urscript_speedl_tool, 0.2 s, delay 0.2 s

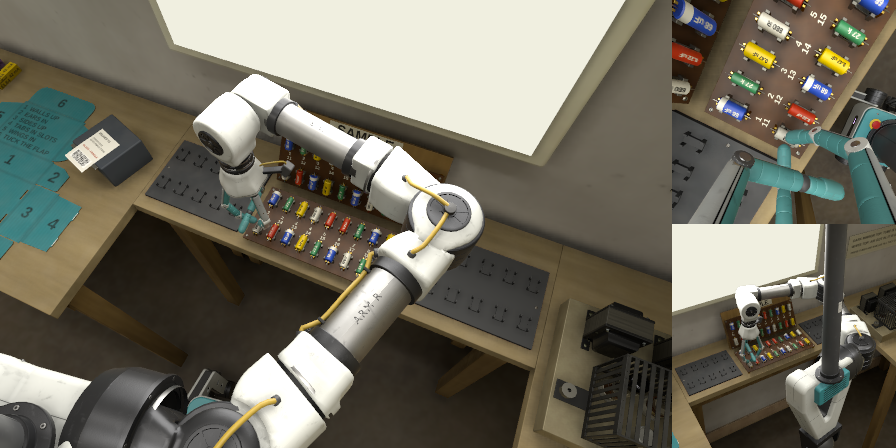R -183 830 451, 0 100 0, -42 -1 -91, 35, tips 0 53 154, 8 4 200, -8 5 200. Base. Camera 873, -2 88 47, 100 2 0

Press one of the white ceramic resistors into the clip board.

speedl(in_tool([-0.002, 0.008, 0.016, 0.04, 0.00, -0.09]), a=5)
rq_move(209)
set_thumb([0.000, 0.000, 0.000])
set_index([0.000, 0.000, 0.000])
set_middle([0.000, 0.000, 0.000])
set_base([0.000, 0.000, 0.00])
